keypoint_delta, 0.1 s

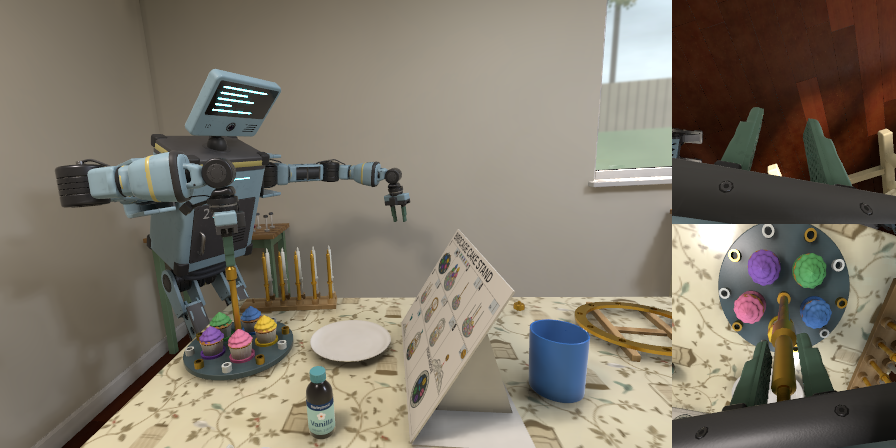R -272 231 831, 0 100 0, -33 0 94, 25. L 283 318 1663, 12 99 2, 78 -8 -62, 40. Base. Camera 470, -1 19 98, 100 6 0

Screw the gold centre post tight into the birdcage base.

R501500498508500506490500498 B500500500
